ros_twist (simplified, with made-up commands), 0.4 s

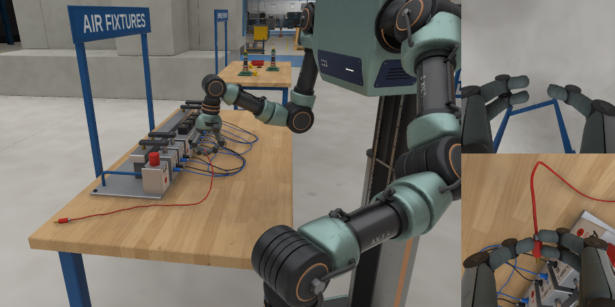R 452 -248 132, 15 -1 -99, 97 17 15, 5, tips 0 -13 130, 12 7 130, -12 10 130. L 480 569 80, 0 0 -100, -71 71 0, 22, tips 0 20 130, 12 -19 130, -12 -19 131. Base. Camera 622 883 584, -21 -91 -37, -97 23 -1

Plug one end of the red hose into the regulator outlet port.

right_twist: {linear: {x: 0.070, y: 0.000, z: -0.001}, angular: {x: -0.15, y: 0.01, z: 0.99}}
right_gripper: {position: 0.000}
right_thumb: {thumb_x: 0.000, thumb_y: 0.000, thumb_z: 0.000}
right_index: {index_x: 0.000, index_y: 0.000, index_z: 0.000}
right_middle: {middle_x: 0.000, middle_y: 0.000, middle_z: 0.000}
left_twist: {linear: {x: 0.000, y: 0.000, z: 0.000}, angular: {x: 0.00, y: 0.00, z: 0.00}}
left_gripper: {position: 0.022}
left_thumb: {thumb_x: 0.000, thumb_y: 0.000, thumb_z: 0.000}
left_index: {index_x: 0.000, index_y: 0.000, index_z: 0.000}
left_middle: {middle_x: 0.000, middle_y: 0.000, middle_z: 0.000}
cmd_vel: {linear: {x: 0.000, y: 0.000}, angular: {z: 0.000}}
